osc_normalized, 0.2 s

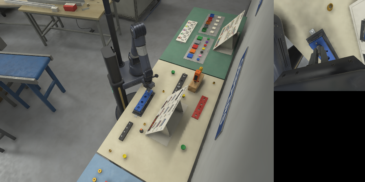R 61 -240 88, -1 0 -100, 38 -93 0, 11. Base. Camera -299 -1101 1356, 17 57 -81, 92 -39 -9

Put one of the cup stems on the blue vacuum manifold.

[-0.001, 0.000, -0.027, 0.000, 0.000, 0.000, 1.00, 0.000, 0.000, 0.000]
